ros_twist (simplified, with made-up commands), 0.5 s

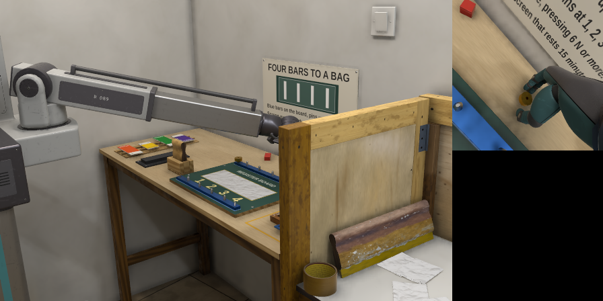R 810 -373 14, 0 0 -100, 97 24 0, 45, tips 15 18 121, 23 77 123, 6 78 122, -9 31 78, -18 32 70. Base. Camera -360 -1633 645, 53 79 -29, 82 -57 -4

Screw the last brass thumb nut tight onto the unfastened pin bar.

twist: {linear: {x: 0.001, y: -0.001, z: 0.008}, angular: {x: 0.00, y: 0.00, z: 0.00}}
gripper: {position: 0.035}
thumb: {thumb_x: 0.000, thumb_y: 0.007, thumb_z: 0.000}
index: {index_x: 0.000, index_y: -0.013, index_z: 0.001}
middle: {middle_x: -0.001, middle_y: -0.012, middle_z: 0.000}
ring: {ring_x: 0.000, ring_y: 0.000, ring_z: 0.000}
little: {little_x: 0.000, little_y: 0.000, little_z: 0.000}
cmd_vel: {linear: {x: 0.000, y: 0.000}, angular: {z: 0.000}}
